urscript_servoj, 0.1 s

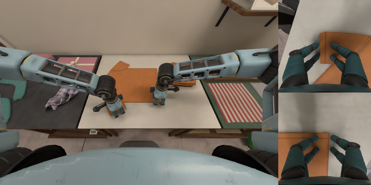R joints 104 36 -119 117 -90 66 78, 389 -109 16, 1 0 -100, -100 0 -1, 30, tips 19 -23 131, 19 23 131, -19 23 131, -19 -23 131. L joints 112 38 -128 132 -93 61 122, 324 124 16, 1 0 -100, 84 54 1, 29, tips 19 23 131, 19 -23 131, -19 -23 131, -19 23 131. Torso joints 626. Base. Head 0 57. Camera 122 0 513, 54 0 -84, 0 -100 0
servoj([1.8148, 0.6250, -2.0803, 2.0497, -1.5644, 1.1569, 1.3700]) # right
rq_move(188) # right
set_thumb([0.019, -0.023, 0.131]) # right
set_index([0.019, 0.023, 0.131]) # right
set_middle([-0.019, 0.023, 0.131]) # right
set_ring([-0.019, -0.023, 0.131]) # right
servoj([1.9548, 0.6678, -2.2293, 2.3122, -1.6274, 1.0722, 2.1315]) # left
rq_move(189) # left
set_thumb([0.019, 0.023, 0.131]) # left
set_index([0.019, -0.023, 0.131]) # left
set_middle([-0.019, -0.023, 0.131]) # left
set_ring([-0.019, 0.023, 0.131]) # left
set_torso([0.626])
set_base([0.000, 0.000, 0.0000])
set_head([0.0007, 0.9986])

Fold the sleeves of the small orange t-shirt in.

servoj([1.8072, 0.6205, -2.0819, 2.0384, -1.5604, 1.1550, 1.3618]) # right
rq_move(190) # right
set_thumb([0.019, -0.021, 0.131]) # right
set_index([0.019, 0.021, 0.131]) # right
set_middle([-0.019, 0.021, 0.131]) # right
set_ring([-0.019, -0.021, 0.131]) # right
servoj([1.9490, 0.6694, -2.2322, 2.3039, -1.6257, 1.0680, 2.1213]) # left
rq_move(191) # left
set_thumb([0.019, 0.021, 0.131]) # left
set_index([0.019, -0.020, 0.131]) # left
set_middle([-0.019, -0.020, 0.131]) # left
set_ring([-0.019, 0.021, 0.131]) # left
